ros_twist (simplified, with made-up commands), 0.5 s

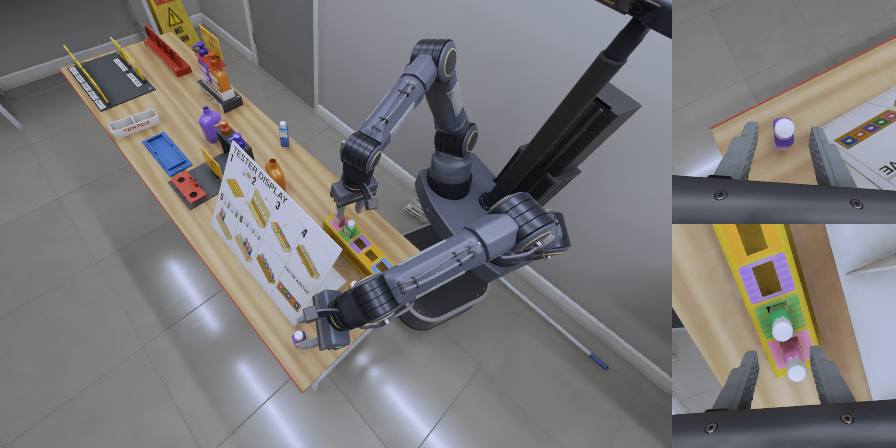R 521 -70 137, 4 2 -100, 100 3 4, 46. L 753 179 129, 58 -15 -80, -25 -97 0, 46. Base. Camera 782 329 841, -25 -46 -85, -91 41 5

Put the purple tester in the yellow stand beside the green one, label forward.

right_twist: {linear: {x: -0.011, y: -0.233, z: 0.048}, angular: {x: 0.02, y: -0.30, z: 0.99}}
right_gripper: {position: 0.046}
left_twist: {linear: {x: 0.019, y: -0.005, z: -0.036}, angular: {x: -0.02, y: -0.01, z: 0.00}}
left_gripper: {position: 0.014}
cmd_vel: {linear: {x: 0.000, y: 0.000}, angular: {z: 0.000}}
